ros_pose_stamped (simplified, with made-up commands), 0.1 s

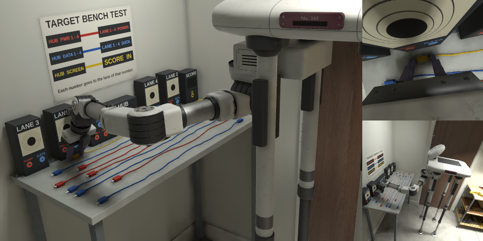R 799 277 870, 44 1 -90, 0 -100 -1, 41. Base. Camera -333 999 1450, 61 -71 -35, -77 -63 -7
pose: {position: {x: 0.7985, y: 0.2770, z: 0.8705}, orientation: {x: -0.975, y: 0.003, z: -0.224, w: 0.005}}
gripper: {position: 0.0406}
base: {forward: 0.0000, left: 0.0000, turn_left: 0.000}

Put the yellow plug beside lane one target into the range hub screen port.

pose: {position: {x: 0.7987, y: 0.2770, z: 0.8704}, orientation: {x: -0.975, y: 0.003, z: -0.224, w: 0.005}}
gripper: {position: 0.0006}
